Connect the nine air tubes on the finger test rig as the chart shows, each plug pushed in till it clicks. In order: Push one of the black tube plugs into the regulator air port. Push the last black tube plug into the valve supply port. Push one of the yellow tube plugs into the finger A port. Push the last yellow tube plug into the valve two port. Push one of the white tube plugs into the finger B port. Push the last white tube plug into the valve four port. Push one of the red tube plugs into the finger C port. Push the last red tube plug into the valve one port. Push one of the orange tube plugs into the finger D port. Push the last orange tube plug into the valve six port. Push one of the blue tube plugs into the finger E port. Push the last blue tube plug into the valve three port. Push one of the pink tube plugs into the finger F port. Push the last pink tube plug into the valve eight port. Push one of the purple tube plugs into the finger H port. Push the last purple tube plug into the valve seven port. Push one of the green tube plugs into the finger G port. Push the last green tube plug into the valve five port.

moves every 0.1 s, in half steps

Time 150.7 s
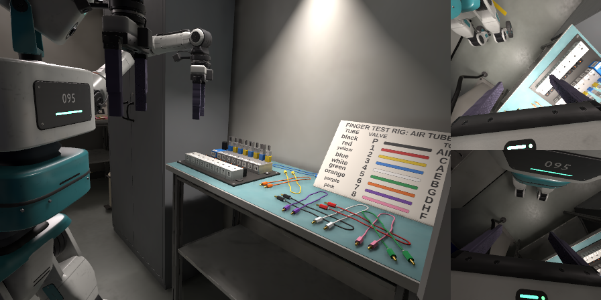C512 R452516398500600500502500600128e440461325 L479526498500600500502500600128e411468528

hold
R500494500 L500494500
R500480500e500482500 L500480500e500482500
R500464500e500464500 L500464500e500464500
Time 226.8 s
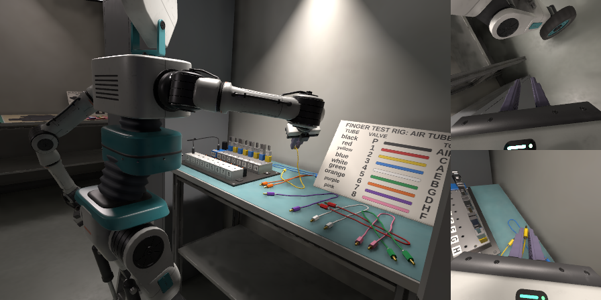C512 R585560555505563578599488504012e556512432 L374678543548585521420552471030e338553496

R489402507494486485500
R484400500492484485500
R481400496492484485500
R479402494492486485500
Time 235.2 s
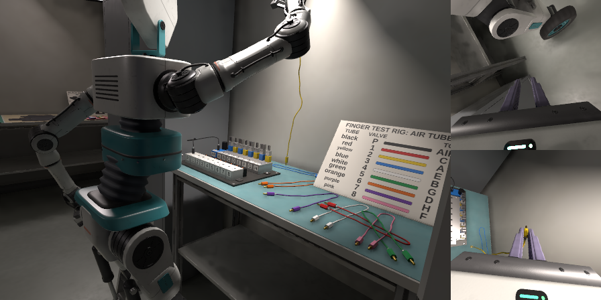C512 R574457554527557578569433526012e545465443 L374678543548585521420552471030e338553496

hold
hold
hold
hold
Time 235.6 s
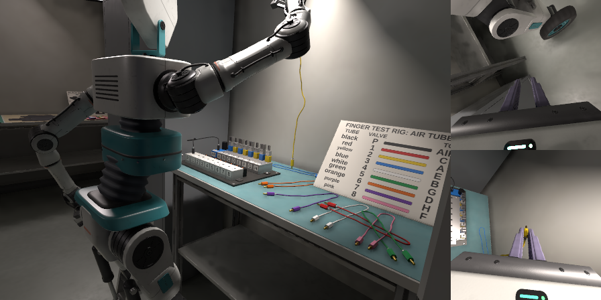C512 R574457554527557578569433526012e545465443 L374678543548585521420552471030e338553496

hold
hold
hold
hold
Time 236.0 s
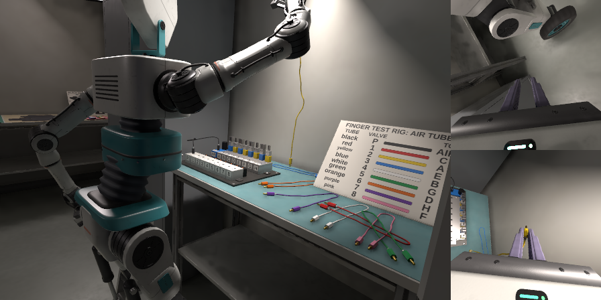C512 R574457554527557578569433526012e545465443 L374678543548585521420552471030e338553496

hold
hold
hold
hold
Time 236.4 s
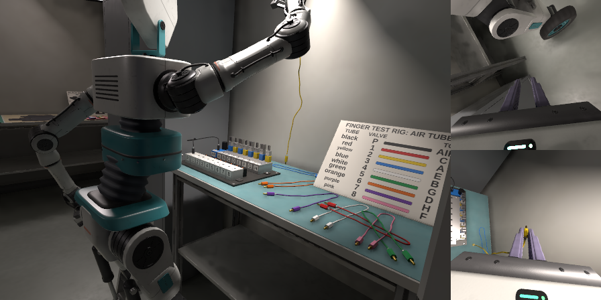C512 R574457554527557578569433526012e545465443 L374678543548585521420552471030e338553496

hold
hold
hold
hold
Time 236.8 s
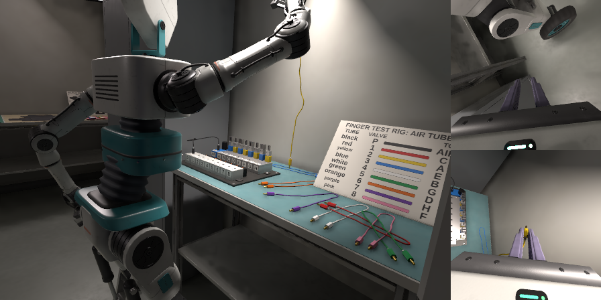C512 R574457554527557578569433526012e545465443 L374678543548585521420552471030e338553496

hold
hold
hold
hold
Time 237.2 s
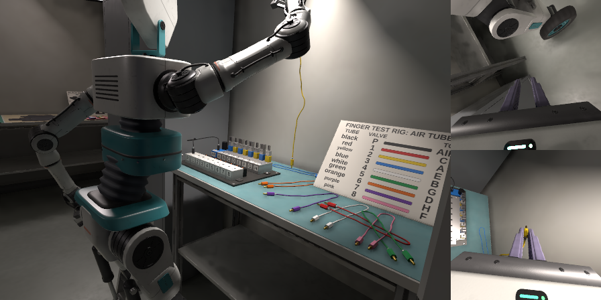C512 R574457554527557578569433526012e545465443 L374678543548585521420552471030e338553496

hold
hold
hold
hold
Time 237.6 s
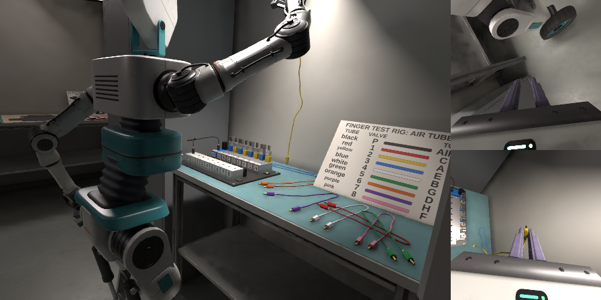C512 R574457554527557578569433526012e545465443 L374678543548585521420552471030e338553496

hold
hold
hold
hold
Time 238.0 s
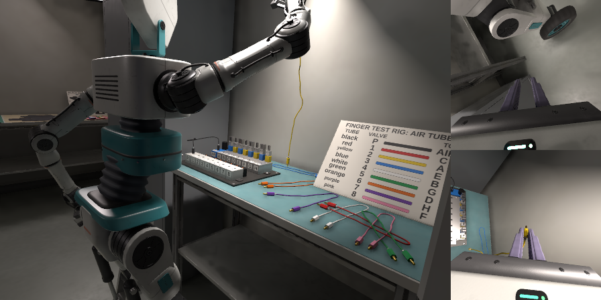C512 R574457554527557578569433526012e545465443 L374678543548585521420552471030e338553496

hold
hold
hold
hold
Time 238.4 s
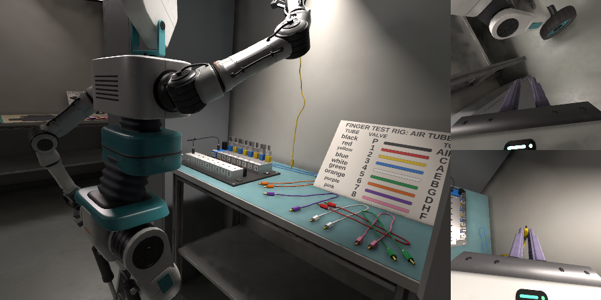C512 R574457554527557578569433526012e545465443 L374678543548585521420552471030e338553496

hold
hold
hold
hold
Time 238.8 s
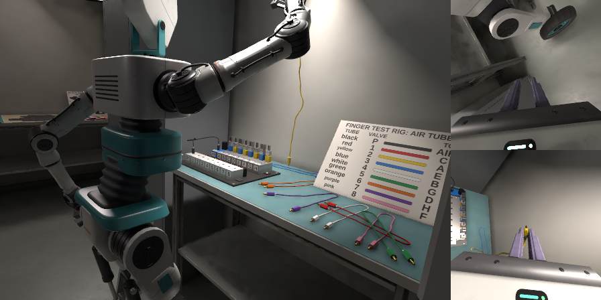C512 R574457554527557578569433526012e545465443 L374678543548585521420552471030e338553496

hold
hold
hold
hold
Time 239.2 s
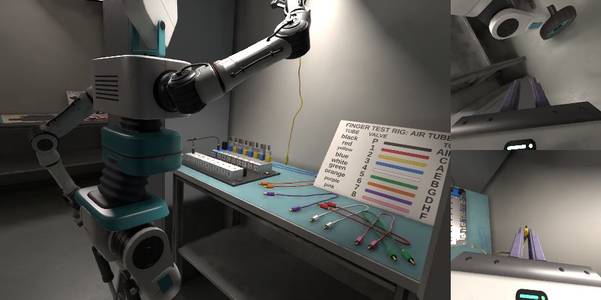C512 R574457554527557578569433526012e545465443 L374678543548585521420552471030e338553496

hold
hold
hold
hold
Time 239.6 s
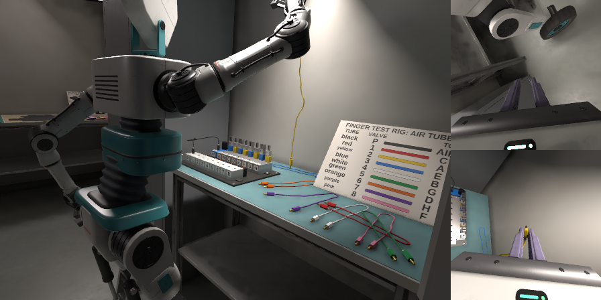C512 R574457554527557578569433526012e545465443 L374678543548585521420552471030e338553496

hold
hold
hold
hold
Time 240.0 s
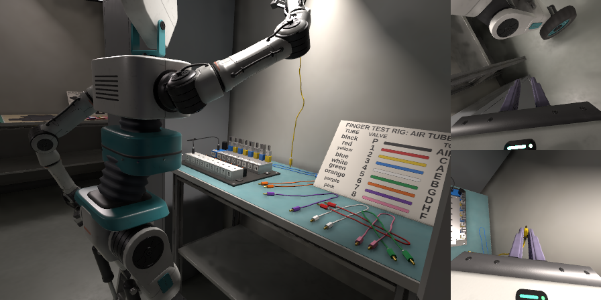C512 R574457554527557578569433526012e545465443 L374678543548585521420552471030e338553496

hold
hold
hold
hold
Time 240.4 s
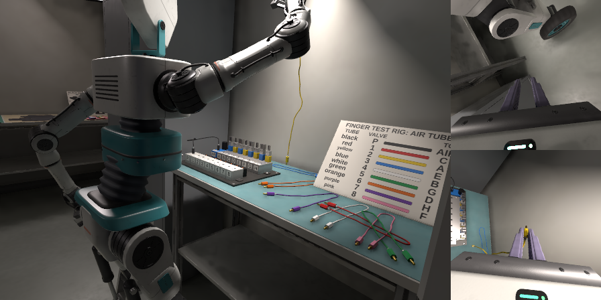C512 R574457554527557578569433526012e545465443 L374678543548585521420552471030e338553496

hold
hold
hold
hold
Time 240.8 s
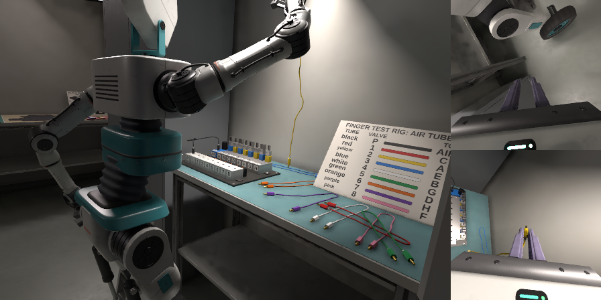C512 R574457554527557578569433526012e545465443 L374678543548585521420552471030e338553496

hold
hold
hold
hold
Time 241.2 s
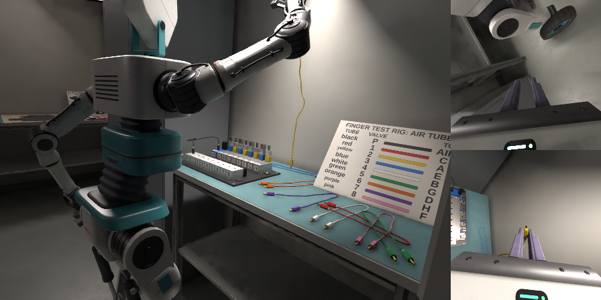C512 R574457554527557578569433526012e545465443 L374678543548585521420552471030e338553496

hold
hold
hold
hold
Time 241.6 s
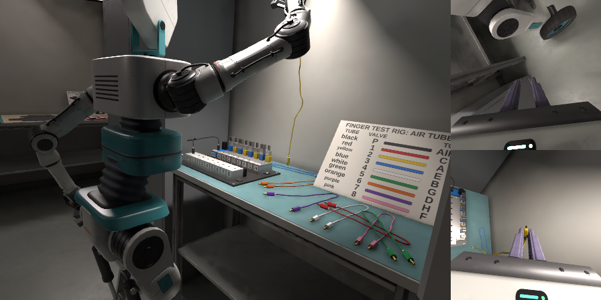C512 R574457554527557578569433526012e545465443 L374678543548585521420552471030e338553496

hold
hold
hold
hold
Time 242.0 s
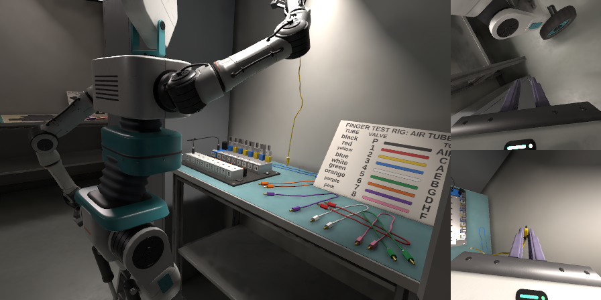C512 R574457554527557578569433526012e545465443 L374678543548585521420552471030e338553496

hold
hold
hold
hold
